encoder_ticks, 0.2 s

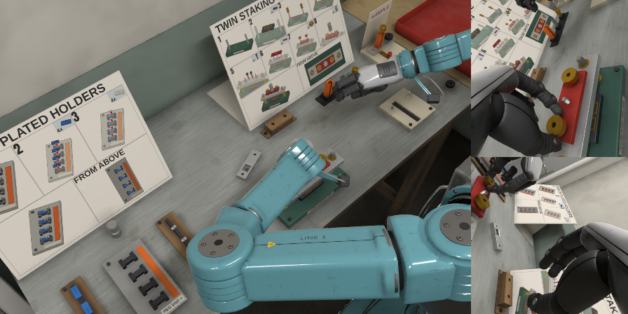R joints 66 54 -85 121 22 -27 24, 477 -89 172, 51 18 -84, 32 87 38, 33, tips 15 23 124, 24 71 125, 6 71 125. L joints 80 53 -103 124 42 -45 44, 412 129 112, 1 0 -100, -71 70 -1, 10, tips 4 -30 125, 26 -65 125, 7 -44 69. Torso joints 348. Base. Camera 29 614 1006, 46 -37 -81, -64 -77 -2
2797,2661,1076,3426,2295,1745,2321,33,15,23,124,24,71,125,6,71,125,2964,2647,880,3454,2526,1539,2545,10,4,-30,125,26,-65,125,7,-44,69,348,0,0,2048

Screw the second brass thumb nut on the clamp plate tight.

2797,2661,1076,3426,2295,1744,2321,33,15,23,124,25,72,125,6,72,125,2964,2647,880,3454,2526,1539,2545,15,15,-27,124,15,-67,125,7,-44,69,348,0,0,2048
